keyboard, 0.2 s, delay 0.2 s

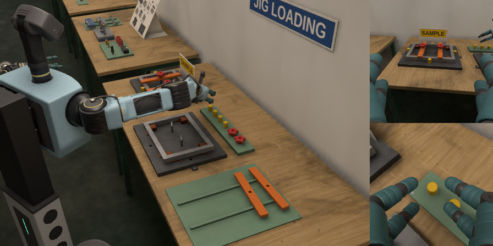R 63 856 1569, 35 65 67, 88 0 -47, 31, tips 19 -23 131, 19 24 131, -19 24 131, -19 -24 131. L -624 699 1640, 89 12 44, 44 -1 -90, 112, tips 19 66 131, 19 -66 131, -19 -66 131, -19 66 131. Base. Camera 966, -2 54 84, 100 4 0

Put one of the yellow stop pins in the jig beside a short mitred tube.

R> d3 f9 s1
